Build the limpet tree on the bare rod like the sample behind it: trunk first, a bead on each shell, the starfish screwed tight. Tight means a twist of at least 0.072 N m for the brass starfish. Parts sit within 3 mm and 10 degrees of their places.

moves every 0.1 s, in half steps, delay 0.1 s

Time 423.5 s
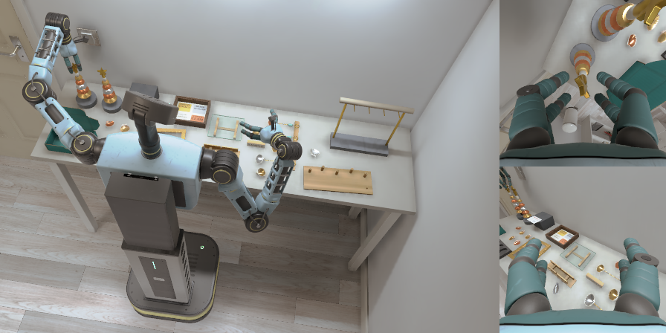C557 R533833513454534582587500549112t519434631i519566631m481566631r481434631e532877433 L340843586500600499558500419037t519527632i519473631m481474631r481526632e336808512

L500498498502480500500t500496499i500503499m500503499r500497499
L500498498500504500500t500493498i500510498m500509498r500490498
L501498496500530500500t500494500i500506500m500505500r500494500
L501498496500558500500t500496500i500504500e500494500
L500500498500594500500t500497501i500503501m500503501r500496501
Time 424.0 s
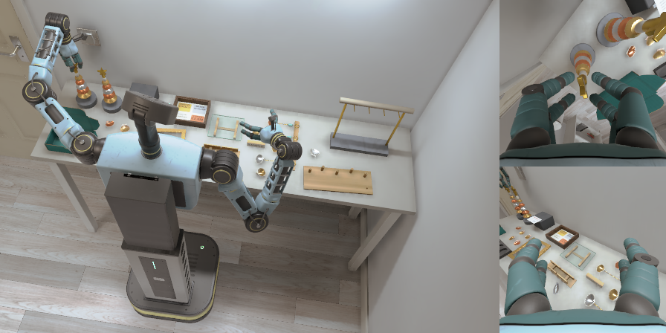C557 R533833513454534582587500549112t519434631i519566631m481566631r481434631e532877433 L340843586500600500555500417020t519518631i519482631m481482631r481518631e336808512

L500498498500622500500t500496500i500504500m500504500r500496500
L500500498500642500500t500496499i500506498m500506498r500493498
L500500498500650500500t500492497i500512495m500512495r500487495
L500500498500654500500t500490495i500517492m500516492r500483491e500498498
L500500498500654500500t500493496i500513494m500512494r500486493
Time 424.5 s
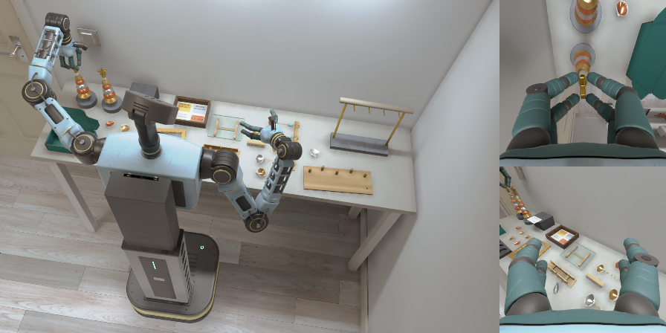C557 R533833513454534582587500549112t519434631i519566631m481566631r481434631e532877433 L340843586500600500479500402006t519511629i519489629m481489629r481511629e336808512

L501498496500654500500t500495498i500508497m500508497r500490496
L501498496500656500500t500493498i500511496m500511496r500488495
L501498496500656500500i500512495m500513495r500486494
L500498498500656500500e503496505
L500498498500656500500t500494498i500510496m500511496r500488495
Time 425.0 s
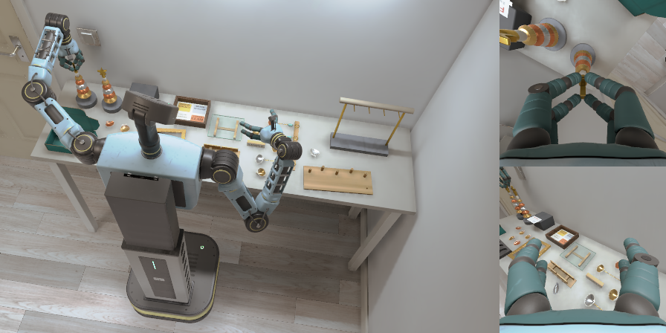C557 R533833513454534582587500549112t519434631i519566631m481566631r481434631e532877433 L340843586500600500402500479003t519510629i519491629m481490629r481510629e336808512

L500498498500656502500t500496498i500508497m500508497r500491496
L500500498500656500500t500498499i500505498m500505498r500494497
L500500498500648500500t500499500i500503499m500503499r500496499
L498500498500608500500t500500501i500502499m500502499r500497499
L498500498500564502500i500501500r500497499
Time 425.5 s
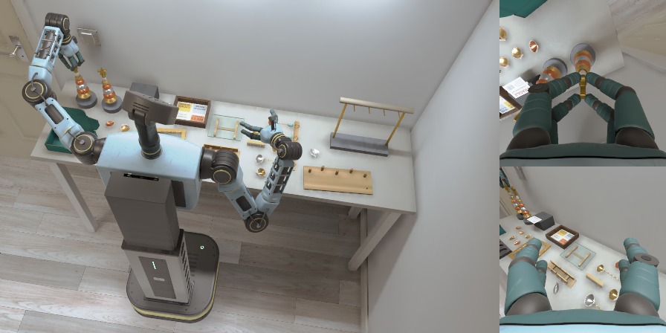C557 R533833513454534582587500549112t519434631i519566631m481566631r481434631e532877433 L340843586500600500424500565005t519511629i519490629m481490629r481510630e336808512

Li500501500m500501500r500498499
L500500498t500501500i500499500m500499500r500499500
Li500499500r500501500
Lt500502500m500498500
Li500498501m500498501r500501500
L501498496500494498500t500504501i500495501m500495501r500504501e500492500
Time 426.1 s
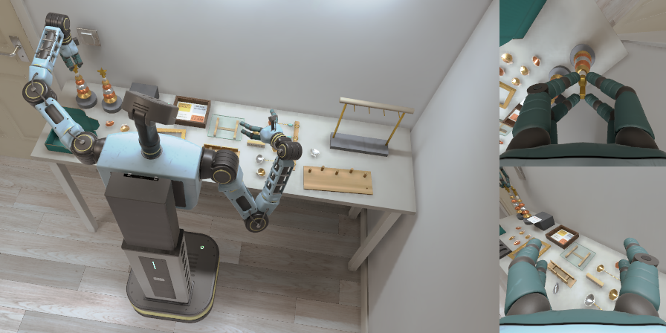C557 R533833513454534582587500549112t519434631i519566631m481566631r481434631e532877433 L340843586499600500437500578008t519512630i519488629m481488629r481511630e336808512

L501498496500484498500t500509501i500490501m500490501r500510501
L501496496500462500500t500512501i500487501m500487501r500514501
L500496498500438500500t500510500
L500496498500406500500
L500498498500378500500i500497500
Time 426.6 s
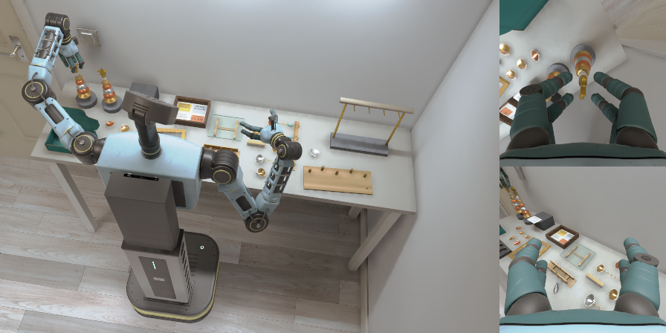C557 R533833513454534582587500549112t519434631i519566631m481566631r481434631e533877433 L340843586500600500426500567031t519524631i519477631m481476631r481523631e336807512

L500498498502360500500
L500498498502350500500r500501500e500496502
L500498498500346500500
L500498498500344500500
L500498498500344500500
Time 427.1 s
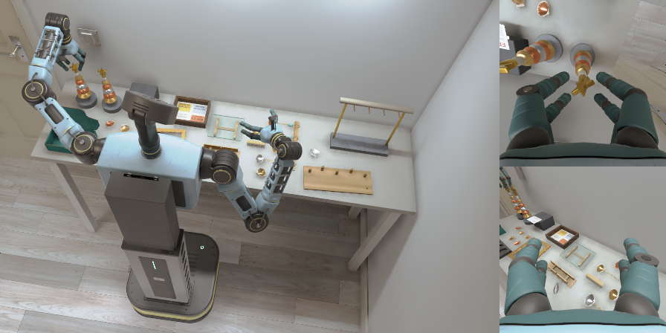C557 R533833513454534582587500549112t519434631i519566631m481566631r481434631e532877433 L340843586500600500404500474036t519526631i519474631m481474631r481526631e336808512

L500498498500344500500e502498500
L501498496500346500500
L501498496500346500500
L501500496502346500500
L500500498502344500500e500498500
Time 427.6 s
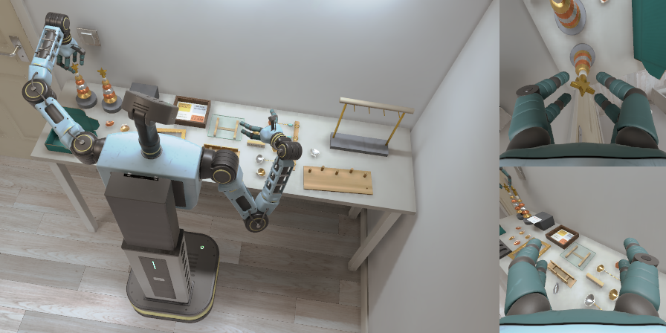C557 R533833513454534582587500549112t519434631i519566631m481566631r481434631e532877433 L340843586500600500464500407037t519526631i519474631m481474631r481526631e336807512

L498500498500344500500
L500498498500352500500
L500498498500394500500
L501498496500442500500t500494500i500506500m500506500r500494500
L501498496500480500500t500488500i500512500m500512500r500488500
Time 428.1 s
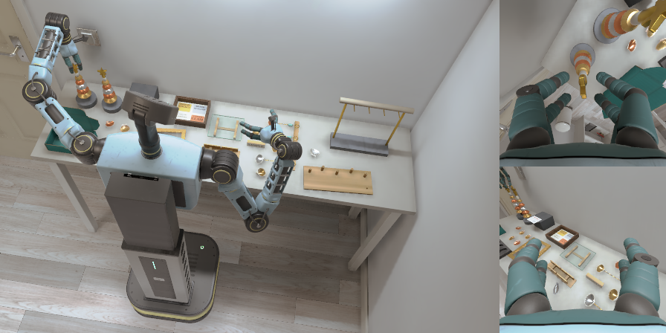C557 R533833513454534582587500549112t519434631i519566631m481566631r481434631e533877433 L340843586500600500558500419037t519526631i519474631m481474631r481526631e336808512

L501498496502502500500t500493500i500506500m500506500r500494500
L500500498502530500500t500496499i500507498m500507498r500493498
L500500498500558500500t500497500i500504500m500504500r500496500
L500500498500594500500t500496499i500506498m500506498r500494498
L500498498500622500500t500492497i500512496m500512496r500488496e502494502
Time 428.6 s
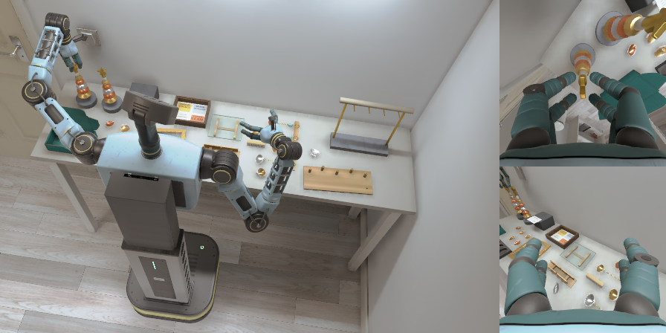C557 R533833513454534582587500549112t519434631i519566631m481566631r481434631e533877433 L340843586500600500555500417017t519517631i519484630m481484630r481516630e336808512

L500498498500642500500t500499500i500501500m500501500r500499500
L500498498500650500500t500497499i500506498m500505498r500494498
L501498496500654500500t500494498i500511496m500510496r500489496
L501500496500654500500t500491496i500514494m500514494r500486494
L500500498500656500500t500493497i500511495m500512495e502498500
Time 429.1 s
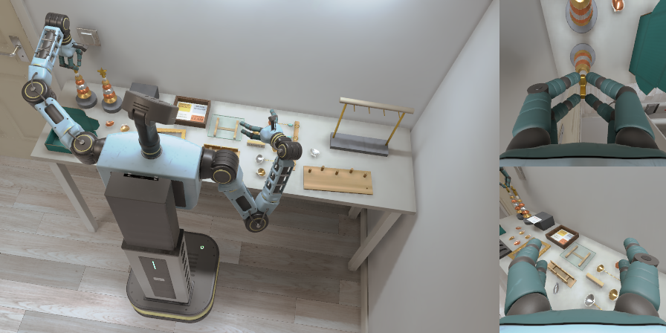C557 R533833513454534582587500549112t519434631i519566631m481566631r481434631e532877433 L340843586500600500469500405005t519511629i519490629m481490629r481510629e336808512

L500500498500656500500t500495498i500509496m500509496r500491496
L501500496500656500500t500497499i500507497m500507497r500492497
L500500498500656500500i500506497m500506497r500493497
L500500498500656500500t500498499i500505498m500506498r500494497
L500500498500656502500m500505498e502496502
